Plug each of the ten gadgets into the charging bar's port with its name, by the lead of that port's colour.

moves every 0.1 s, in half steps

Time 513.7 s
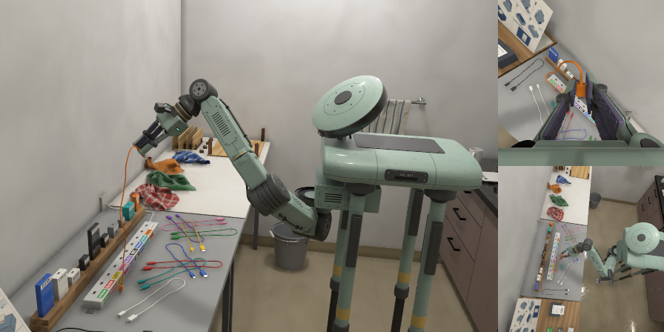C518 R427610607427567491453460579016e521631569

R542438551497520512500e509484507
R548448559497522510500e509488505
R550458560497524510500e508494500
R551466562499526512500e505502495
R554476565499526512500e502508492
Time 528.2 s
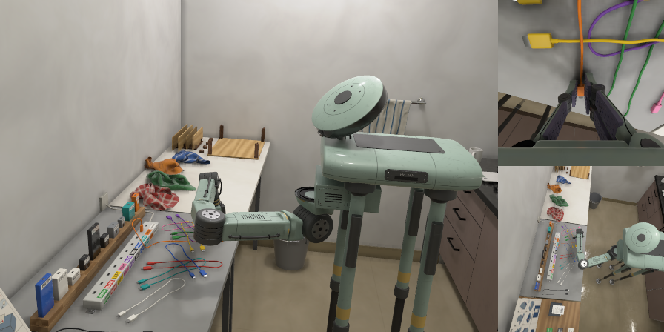C518 R478729696514599504473500596012e478674603

hold
hold
R500464500499502504500e501472502
R498428499496504507500e503444511
R488408499491510516500e504428522
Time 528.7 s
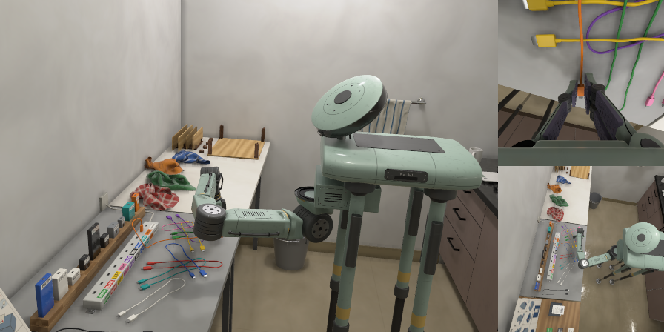C518 R478722696511599503475500597011e478668604

R473404499489514524500e507426527
R463410498486518527500e509428526
R458418494485520531500e512432524
R456428494487520532500e515438519
R456430494487520532500
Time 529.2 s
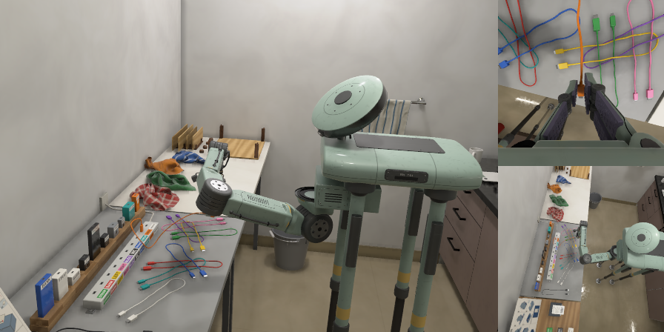C518 R469698695485599492490507599011e481650610

R456432494487520532500
R455434496487518532500
R454432495486518534500e521452506
R456434494486520534500e525452501
R455434491486520534500
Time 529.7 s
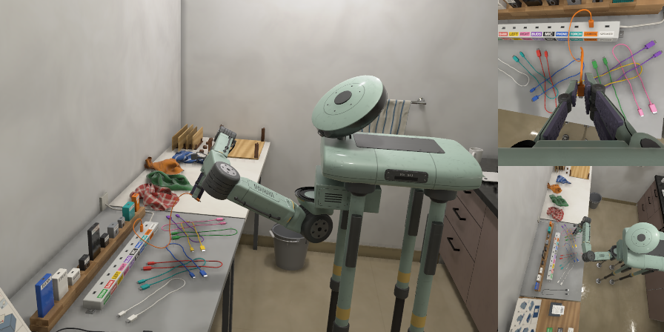C518 R457680693455588485504519598011e486637612

R453436491485520531500e513480497
R448438492487518532500e502498499
R441446494489518532500e501502490
R429456493490518535500e494518484
R415464491492518535500e494524477
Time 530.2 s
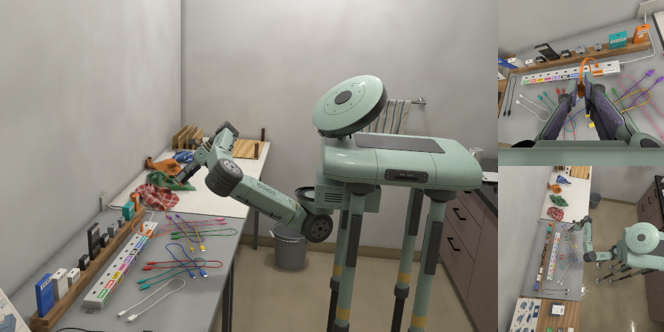C518 R444665691431571485513532594011e487636610

R398482492496514536500e486540475
R390496492498512535500e482550476
R388504493499512533500e484552475
R386506493501512532500e480568476
R384508492501512532500e481566478
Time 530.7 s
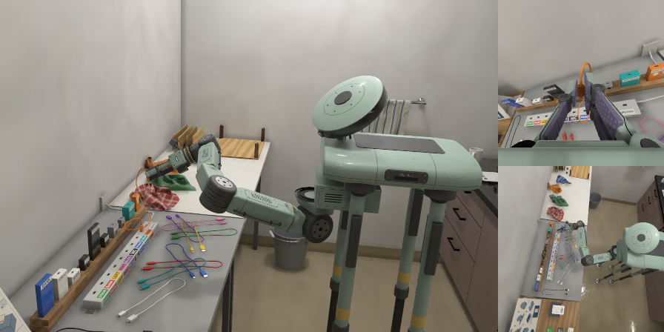C518 R416662689412546493513539591011e483649604

R384516490501512532500
R398534492504512530500
R414558494509512526500
R439586495514508518500
R462606494517506513500
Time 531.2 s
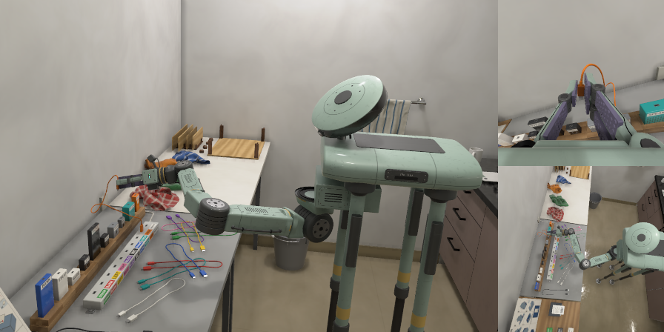C518 R387674687402521503511537592011e480666600

R479612494523504507500
R488608490529502502500
R492586485534502499500
R495562482536502498500
R497538482532500497500
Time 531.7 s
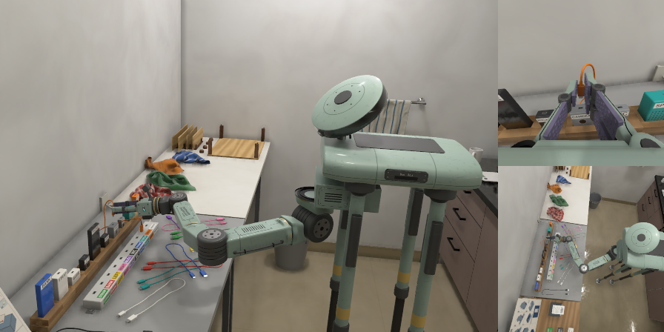C518 R383697684402516510513515598011e481689595

R497522487523500498500
R498512491513500499500
R499504496504500499500
R500500500
hold
